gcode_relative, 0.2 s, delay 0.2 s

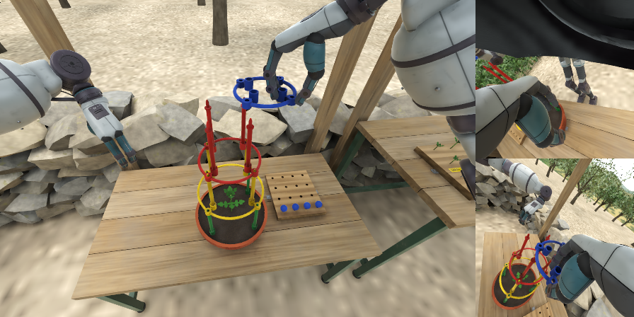R 551 -88 699, 0 1 -100, 55 83 1, 37, tips 22 28 153, 34 83 155, 9 86 154. L 546 393 482, -2 -1 -100, 60 80 -2, 56, tips 22 -19 153, 33 -96 154, 9 -96 154. Head 3 46. Camera 136 4 909, 70 4 -72, 5 -100 0

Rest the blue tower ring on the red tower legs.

T1 G91 G1 X-4.6 Y29.6 Z-7.7 A0.1 B0.2 C-0.1 S21.1
T2 G91 G1 X0.0 Y0.0 Z0.0 A0.0 B0.0 C0.0 S56.1
